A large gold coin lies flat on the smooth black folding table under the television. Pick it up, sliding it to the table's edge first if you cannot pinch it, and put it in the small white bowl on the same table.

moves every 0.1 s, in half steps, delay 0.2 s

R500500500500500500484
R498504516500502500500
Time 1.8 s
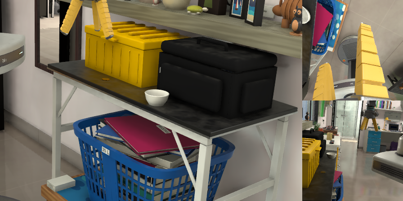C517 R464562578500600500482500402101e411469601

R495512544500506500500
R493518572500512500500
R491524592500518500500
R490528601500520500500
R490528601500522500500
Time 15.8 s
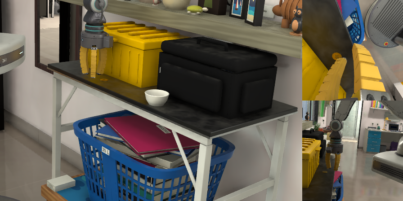C517 R457613672500600500420500440036e431494655

R500500498500500500535
hold
hold
hold
hold
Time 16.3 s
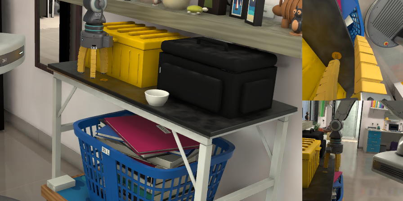C517 R457613672500600500420500440066e431494655

hold
hold
hold
R508502501500490500507
R518508502500480500500
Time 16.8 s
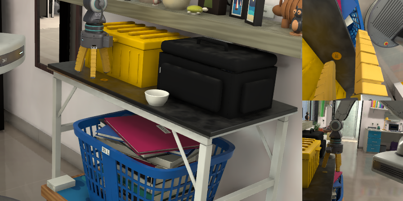C517 R457613672500600500420500440085e431494655

R520514502500474500500
R514520502500474500500
R508522501500484500500
R504520500
R502516498
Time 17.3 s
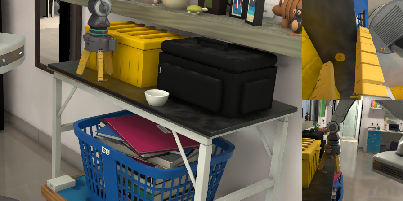C517 R461617672499600500433499426092e433497656

R500512498
R500508498
hold
R498504498500500500500
hold
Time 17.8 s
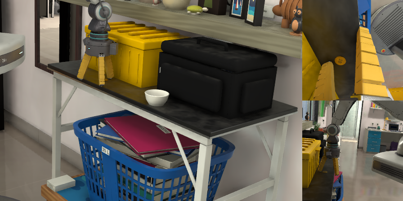C517 R462620673500600500433500426092e435501657

hold
R493502493
R488502486
R481502477
R477500473
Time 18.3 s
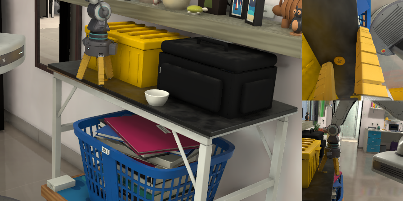C517 R461620672500600500433500425093e435500656

R475500471
R477500473
R481500477
R486500484
R491500491
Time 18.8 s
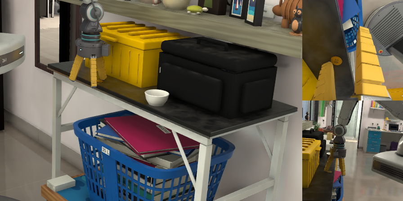C517 R455620665501600500433500426093e434497654

hold
hold
hold
R499502494
R495502489
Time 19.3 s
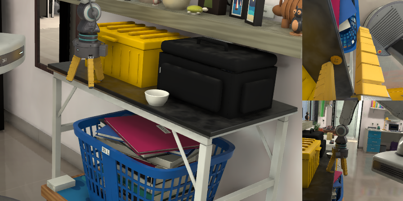C517 R454620664500600500433500426093e434497653

R494502487
R494500487
R496500487
R497502492
hold
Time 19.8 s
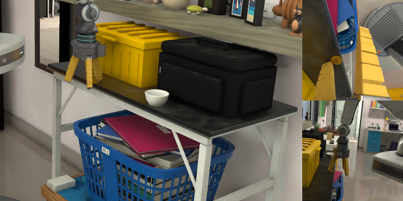C517 R452620662500600500433500425093e434496652

hold
hold
R499500496
hold
R499490496
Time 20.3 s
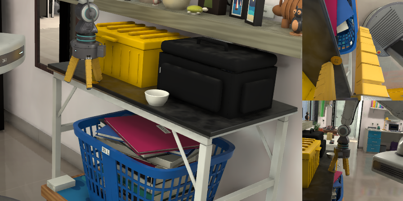C517 R452620661500600500433500426093e435496652

R500482498500500498460
R502488502505502489460
R505500505511506479460
R507506505515508474500
R507506507518508470500
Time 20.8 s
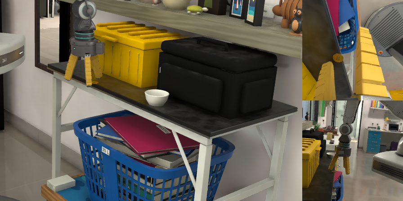C517 R452618661506600503433506426092e433493651

R507504507518506470460
R509504507518506470460
R509504507520508470460
R509504507520508470463
R511504507520506470500
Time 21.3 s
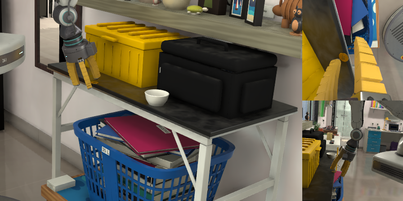C517 R455620663533593518433536435057e434496652

R511504507520506470500
R511504507522506470500
R511504507522506472500
R509502507519504474500
R507500505517504478500
